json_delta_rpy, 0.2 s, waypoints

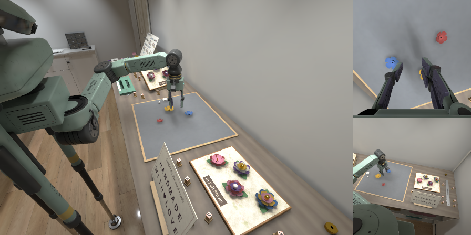R 673 152 946, 0 -1 -100, -86 51 0, 45. Base. Camera 397 -567 1406, 29 76 -58, 92 -38 -4

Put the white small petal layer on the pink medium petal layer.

{"arm": {"position": {"x": -1.9, "y": 57.9, "z": -0.6}, "rotation": {"roll": 0.5, "pitch": -0.1, "yaw": 1.0}}, "base": {"forward": -0.1, "left": 0.1, "turn_left": 0.0}}
